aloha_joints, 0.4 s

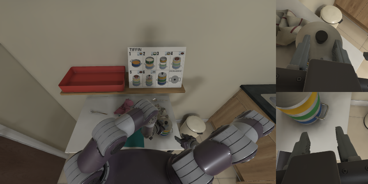R joints 62 56 30 123 -54 -52 -36, 289 -319 137, 62 20 -76, 30 -95 -1, 51. L joints -50 52 33 95 -5 -57 0, 375 -209 176, 48 -68 -55, -81 -58 0, 44. Torso joints 823. Base. Head 0 48. Camera 20 -3 947, 67 0 -74, 0 -100 0
[-0.871, 0.912, 0.582, 1.654, -0.079, -0.993, 0.005, 0.47, 1.088, 0.971, 0.523, 2.139, -0.950, -0.901, -0.628, 0.55, 0.823, 0.000, 0.000, 0.000, -0.001, 0.838]

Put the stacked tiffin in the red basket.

[-0.878, 0.979, 0.541, 1.561, -0.071, -0.929, 0.007, 0.40, 1.086, 0.970, 0.523, 2.139, -0.949, -0.902, -0.627, 0.55, 0.823, 0.000, 0.000, 0.000, -0.002, 0.838]
